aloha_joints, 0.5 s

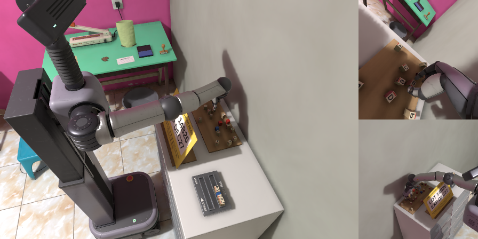R joints 90 -5 60 30 139 60 124, 607 76 44, -4 -19 -98, 19 96 -20, 13, tips 13 22 104, 13 57 105, 5 37 62, -8 34 56. Torso joints 813. Base. Camera 264 -672 899, 14 63 -76, 97 -23 -2
[1.579, -0.084, 1.046, 0.518, 2.418, 1.046, 2.167, 0.16, 0.013, 0.022, 0.104, 0.013, 0.057, 0.105, 0.005, 0.037, 0.062, -0.008, 0.034, 0.056, 0.813, 0.000, 0.000, 0.000]

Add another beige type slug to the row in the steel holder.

[1.553, -0.093, 1.046, 0.493, 2.415, 1.039, 2.151, 0.06, 0.013, 0.028, 0.104, 0.013, 0.051, 0.105, 0.005, 0.037, 0.062, -0.008, 0.034, 0.055, 0.813, 0.000, 0.000, 0.000]
